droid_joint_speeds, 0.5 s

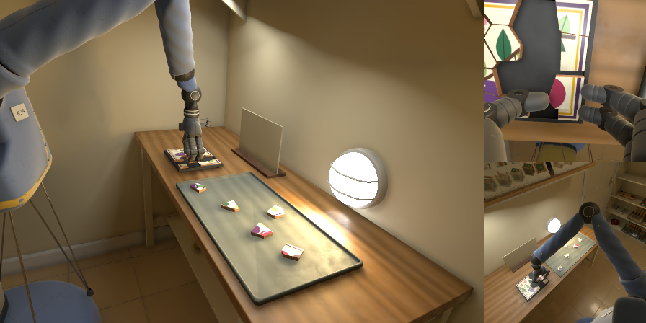R joints 125 2 -129 107 -45 23 -86, 672 114 48, 1 0 -100, 16 -99 0, 37, tips 0 -32 159, 15 28 160, -15 28 161. Torso joints 516. Base. Camera 472 -1061 519, 32 87 -37, 95 -31 7

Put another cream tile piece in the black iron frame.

[-0.02, 0.00, -0.01, 0.00, 0.01, -0.02, -0.01, 0.85, 0.000, 0.000, 0.000, 0.000, 0.000, 0.000, 0.000, 0.000, 0.000, 0.000, 0.000, 0.000, 0.000]
